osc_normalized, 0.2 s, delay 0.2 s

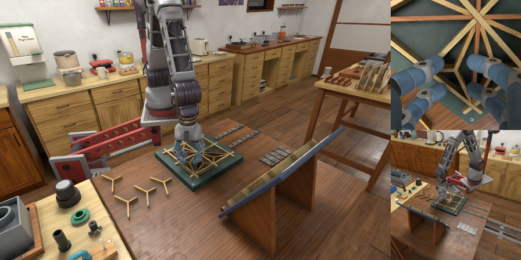R 401 -460 856, 0 1 -100, 97 -22 0, 24, tips 18 -20 146, 18 20 147, -18 20 146, -18 -19 146. Base. Camera 356 -1079 1335, 10 86 -50, 99 -13 -2

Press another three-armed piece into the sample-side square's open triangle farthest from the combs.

[0.000, 0.001, -0.031, 0.000, 0.000, 0.000, 0.70, 0.000, 0.000, 0.000, 0.000, 0.000, 0.000, 0.000, 0.000, 0.000, 0.000, 0.000, 0.000, 0.000, 0.000, 0.000]
